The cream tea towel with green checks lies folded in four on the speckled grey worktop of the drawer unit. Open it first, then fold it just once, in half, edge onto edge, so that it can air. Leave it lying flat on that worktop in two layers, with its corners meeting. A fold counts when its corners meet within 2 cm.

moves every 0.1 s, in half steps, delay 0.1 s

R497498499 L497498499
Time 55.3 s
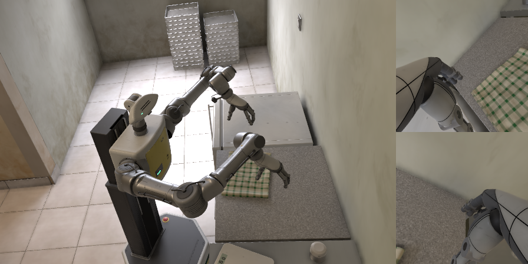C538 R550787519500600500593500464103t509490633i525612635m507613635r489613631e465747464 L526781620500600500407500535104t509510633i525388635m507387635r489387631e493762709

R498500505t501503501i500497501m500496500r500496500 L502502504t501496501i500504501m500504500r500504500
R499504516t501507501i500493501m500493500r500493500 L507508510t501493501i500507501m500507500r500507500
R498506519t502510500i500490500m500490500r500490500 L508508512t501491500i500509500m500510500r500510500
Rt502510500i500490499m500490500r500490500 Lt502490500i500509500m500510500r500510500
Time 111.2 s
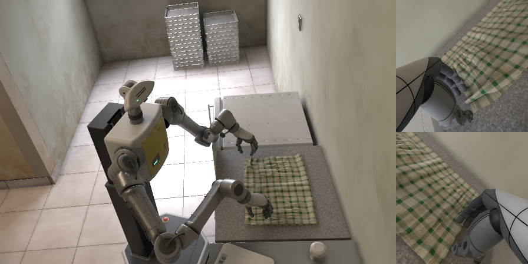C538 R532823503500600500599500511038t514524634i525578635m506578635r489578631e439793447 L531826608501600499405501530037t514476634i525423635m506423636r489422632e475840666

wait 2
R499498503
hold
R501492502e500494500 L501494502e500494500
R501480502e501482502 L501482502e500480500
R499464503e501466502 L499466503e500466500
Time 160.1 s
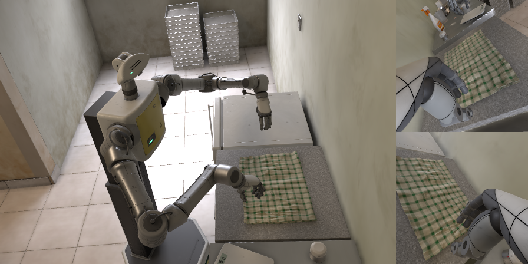C538 R524797507500600500588500548038t514524635i525578635m506578635r489578631e432752440 L556800629500600497489503599028t515472634i525428635m506427635r489427632e485770703

hold
hold
hold
hold
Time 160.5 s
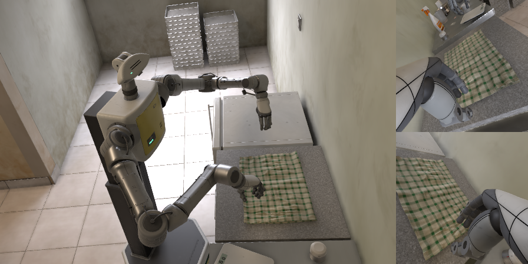C538 R524797507500600500588500548038t514524635i525578635m506578635r489578631e432752440 L556800629500600497489503599028t515472634i525428635m506427635r489427632e485770703

hold
hold
hold
hold
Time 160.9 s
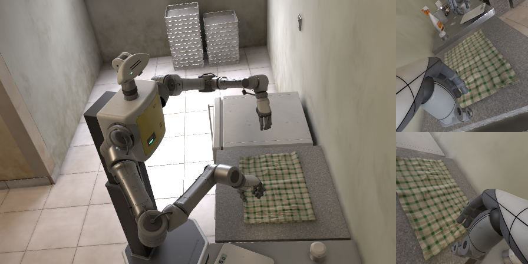C538 R524797507500600500588500548038t514524635i525578635m506578635r489578631e432752440 L556800629500600497489503599028t515472634i525428635m506427635r489427632e485770703

done
